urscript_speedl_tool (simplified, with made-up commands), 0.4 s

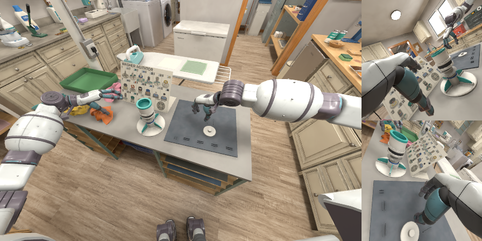R 119 537 460, 1 100 1, -60 0 80, 57, tips 22 18 153, 34 94 154, 9 96 155. L -413 526 527, 52 80 28, -70 60 -39, 119, tips 21 14 152, 30 -130 154, 6 -130 154. Base. Head -6 52. Camera 701, 0 79 61, 100 0 0

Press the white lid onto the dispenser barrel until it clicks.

right: speedl(in_tool([-0.090, -0.123, 0.068, -0.01, 0.00, 0.00]), a=5)
right: rq_move(163)
right: set_thumb([0.000, 0.014, 0.000])
right: set_index([0.000, -0.011, 0.000])
right: set_middle([0.000, -0.016, 0.000])
left: speedl(in_tool([0.000, 0.000, 0.000, 0.00, 0.00, 0.00]), a=5)
left: rq_move(0)
left: set_thumb([0.000, 0.000, 0.000])
left: set_index([0.000, 0.000, 0.000])
left: set_middle([0.000, 0.000, 0.000])
set_base([0.000, 0.000, 0.000])
set_head([0.00, 0.00])
